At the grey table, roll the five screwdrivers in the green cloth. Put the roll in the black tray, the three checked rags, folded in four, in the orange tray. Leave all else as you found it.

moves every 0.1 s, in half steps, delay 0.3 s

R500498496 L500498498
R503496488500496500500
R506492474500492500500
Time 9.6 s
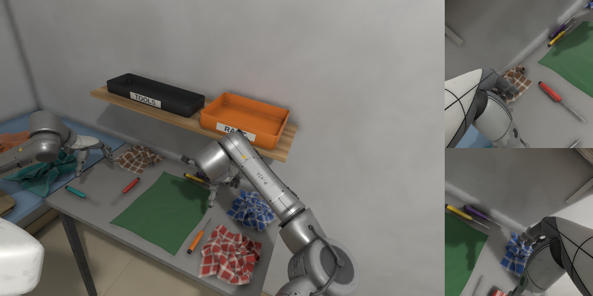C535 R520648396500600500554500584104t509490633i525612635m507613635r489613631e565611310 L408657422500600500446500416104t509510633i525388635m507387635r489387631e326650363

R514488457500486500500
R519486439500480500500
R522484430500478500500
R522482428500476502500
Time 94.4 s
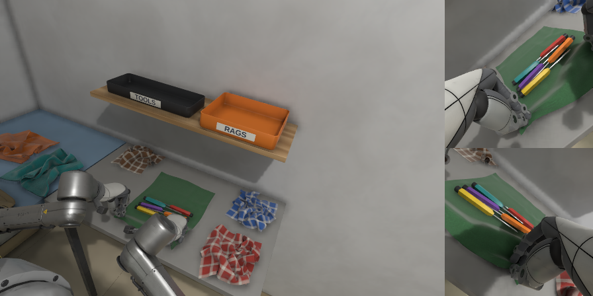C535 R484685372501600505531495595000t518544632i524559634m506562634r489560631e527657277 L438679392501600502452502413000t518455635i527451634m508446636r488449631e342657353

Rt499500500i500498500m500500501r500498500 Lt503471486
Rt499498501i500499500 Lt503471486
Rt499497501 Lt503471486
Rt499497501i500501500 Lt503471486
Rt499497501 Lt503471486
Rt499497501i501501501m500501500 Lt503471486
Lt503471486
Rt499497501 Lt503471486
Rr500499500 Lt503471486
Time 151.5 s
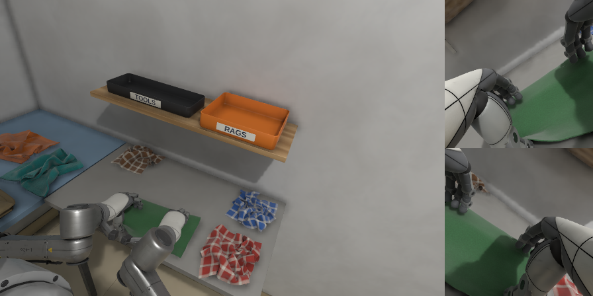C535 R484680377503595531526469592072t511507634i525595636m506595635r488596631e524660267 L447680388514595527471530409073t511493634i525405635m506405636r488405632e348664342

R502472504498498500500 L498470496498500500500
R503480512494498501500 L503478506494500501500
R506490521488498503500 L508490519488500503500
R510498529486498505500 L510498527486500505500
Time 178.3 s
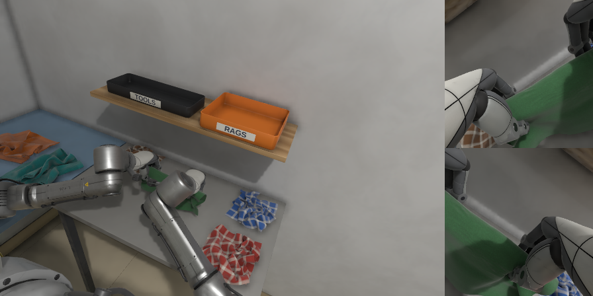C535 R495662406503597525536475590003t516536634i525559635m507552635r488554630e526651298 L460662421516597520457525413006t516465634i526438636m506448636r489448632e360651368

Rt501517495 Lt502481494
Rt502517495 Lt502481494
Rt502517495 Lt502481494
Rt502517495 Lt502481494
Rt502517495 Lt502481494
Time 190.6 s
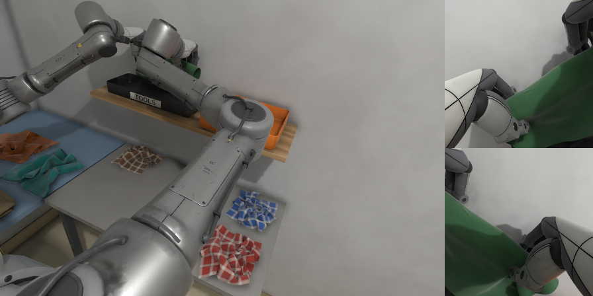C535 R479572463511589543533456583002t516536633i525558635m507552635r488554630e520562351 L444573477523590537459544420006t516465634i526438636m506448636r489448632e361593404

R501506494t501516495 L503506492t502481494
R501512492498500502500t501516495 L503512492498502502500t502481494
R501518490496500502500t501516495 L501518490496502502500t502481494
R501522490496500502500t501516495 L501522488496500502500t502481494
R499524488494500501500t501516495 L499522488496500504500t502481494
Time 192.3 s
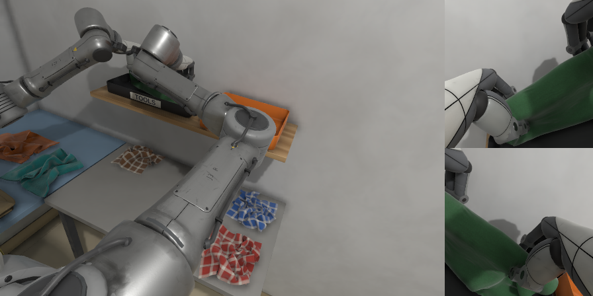C535 R476585453503597525536476590002t516537633i525558635m507552635r488554630e522566351 L441585467516597519456524413006t516465634i526438636m506448636r489448632e358595403

R494512477488500505500t501516495 L494512477488502505500t502482494
R492510479490500505500t501516495 L494512477488502505500t502482495
R494512479490500505500t501516495 L494510479488500505500t502482495
R496512482490500505500t501516495 L496510482490500505500t502482495
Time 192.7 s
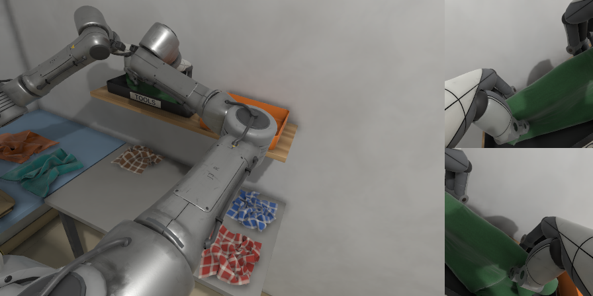C535 R474588448499599515536487592002t516537633i525558635m507552635r488554630e522565351 L439588462511599509455513411006t516465634i526438636m506448636r489448632e358595404

R497512486490500505500t501516495 L499510486490500505500t502481494
R499510490490500503500t501516495 L499510488490502505500t502481494
R499508492492498503500t501516495 L499508490492502503500t502481494
R499506492494498503500t501516495 L499506492494500503500t502481494
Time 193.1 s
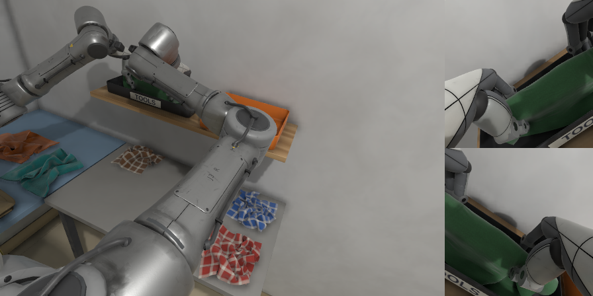C535 R473590445496600508537494593002t516537633i525558635m507552635r488554630e522566351 L437591459508600502456506411006t516465634i526438636m506448636r489448632e358595404

Rt501516495 L501504494496500502500t502481494
R501500494t501516495 Lt502481494
Rt501516495 Lt502481494
Rt501516495 Lt502481494
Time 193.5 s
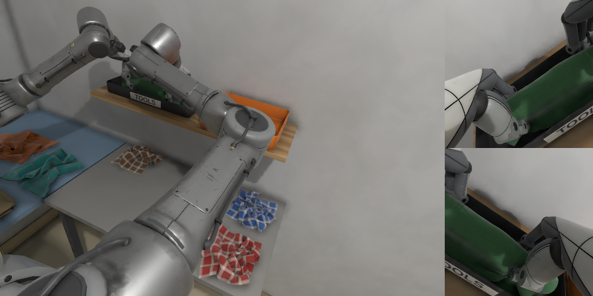C535 R472592444494600504536499593002t516537633i525558635m507552635r488554630e522566351 L437592458506600497455500411006t516465634i526438636m506448636r489448632e359595404

Rt501516495 Lt502481494
Rt501516495 Lt502481494
R500498496500500500500t501516495 Lt502481494
Rt501516495 Lt502481494
Rt501516495 Lt502481494
Rt501516495 Lt502481494
Rt501516495 Lt502481494
Rt501516495 Lt502481494
Rt501516495 Lt502481494
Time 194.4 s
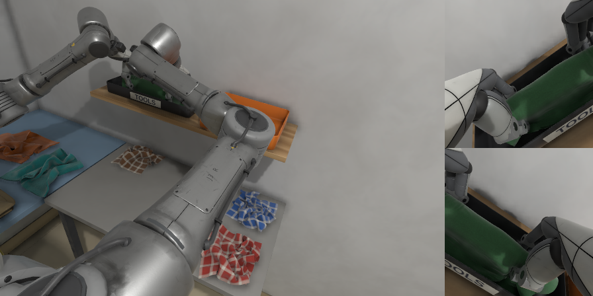C535 R472592444494600503537499593002t516537633i525558635m507552635r488554630e522566351 L437593458506600497455500411006t516465634i526438636m506448636r489448632e359595404

Rt501516495 Lt502481494
Rt501516495 Lt502481494
Rt501516495 Lt502481494
Rt501516495 Lt502481494
Rt501516495 Lt502481494
Rt501516495 Lt502481494
Rt501516495 Lt502481494
Rt501516495 Lt502481494
Rt501516495 Lt502481494
Rt501516495 Lt502481494
Rt501516495 Lt502481494
Rt501516495 Lt502481494
Rt501516495 Lt502481494
Rt501516495 Lt502481494
Rt501516495 Lt502481494
Rt501516495 Lt502481494
Rt501516495 Lt502481494
Rt501516495 Lt502481494
Rt501516495 Lt502481494
Rt501516495 Lt502481494
Rt501516495 Lt502481494
Rt501516495 Lt502481494
Rt501516495 Lt502481494
Rt501516495 Lt502481494
Rt501516495 Lt502481494
Rt501516495 Lt502481494
Rt501516495 Lt502481494
Rt501516495 Lt502481494
Rt501516495 Lt502481494
Rt501516495 Lt502481494
Rt501516495 Lt502481494
Rt501516495 Lt502481494
Rt501516495 Lt502481494
Rt501516495 Lt502481494
Rt501516495 Lt502481494
Rt501516495 Lt502481494
Rt501516495 Lt502481494
Rt501516495 Lt502481494
Rt501516495 Lt502481494
Rt501516495 Lt502481494
Rt501516495 Lt502481494
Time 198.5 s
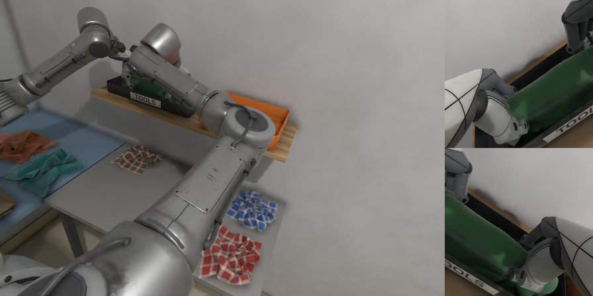C535 R472592444494600503537499593002t516537633i525558635m507552635r488554630e522566351 L437593458506600497455500411006t516465634i526438636m506448636r489448632e359595404

Rt501516495 Lt502481494
Rt501516495 Lt502481494
Rt501516495 Lt502481494
Rt501516495 Lt502481494
Rt501516495 Lt502481494
Rt501516495 Lt502481494
Rt501516495 Lt502481494
Rt501516495 Lt502481494
Rt501516495 Lt502481494
Rt501516495 Lt502481494
Rt501516495 Lt502481494
Rt501516495 Lt502481494
Rt501516495 Lt502481494
Rt501516495 Lt502481494
Rt501516495 Lt502481494
Rt501516495 Lt502481494
Rt501516495 Lt502481494
Rt501516495 Lt502481494
Rt501516495 Lt502481494
Rt501516495 Lt502481494
Rt501516495 Lt502481494
Rt501516495 Lt502481494
Rt501516495 Lt502481494
Rt501516495 Lt502481494
Rt501516495 Lt502481494
Rt501516495 Lt502481494
Rt501516495 Lt502481494
Rt501516495 Lt502481494
Rt501516495 Lt502481494
Rt501516495 Lt502481494
Rt501516495 Lt502481494
Rt501516495 Lt502481494
Rt501516495 Lt502481494
Rt501516495 Lt502481494
Rt501516495 Lt502481494
Rt501516495 Lt502481494
Rt501516495 Lt502481494
Rt501516495 Lt502481494
Rt501516495 Lt502481494
Rt501516495 Lt502481494
Rt501516495 Lt502481494
R500492498502500498500t501516495 L502492496502500500500t502481494
R502484498506500497500t501516495 L502484498506500499500t502481494
R502474500512500495500t501516495 L502472500512500495500t502481494
R502464500516500495500t501516495 L502462500517500493500t502481494
R504458502519500494500t501516495 L504456500517502491500t502481494
R504458502519500494500t501516495 L504456500519502492500t502481494
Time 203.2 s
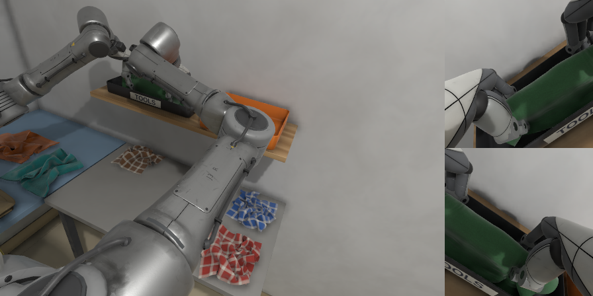C535 R472591444495600506537496593002t516537633i525558635m507552635r488554630e522565351 L437591459507600500455503411006t516465634i526438636m506448636r489448632e359594404

R504458504519500492500t501516495 L506458505519500492500t502481494
R505458508519500492500t501516495e500482498 L505460508519500494500t502481494
R507460513519500492500t501516495 L509460513519500492500t502481494e498490502
R509460515521500492500t501516495 L509460515521500492500t502481494
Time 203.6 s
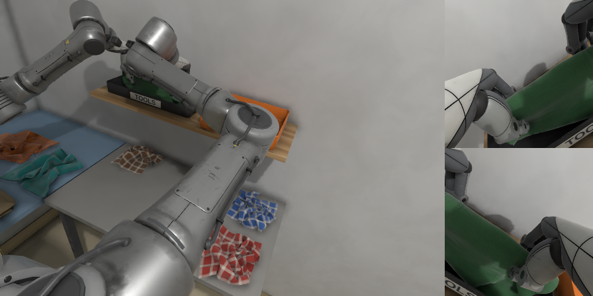C535 R473582446501598520536481591002t516537633i525558635m507552635r488554630e523563350 L438582461513598514456519412006t516465634i526438636m506448636r489448632e357593404

R511460517521498492500t501516495 L511458517521500492500t502481494
R510462519521498492500t501516495 L511460517521502492500t502481494
R510462519521500492500t501516495 L511460517521502492500t502481494
R510462519521500492500t501516495 L510460519521500492500t502481494
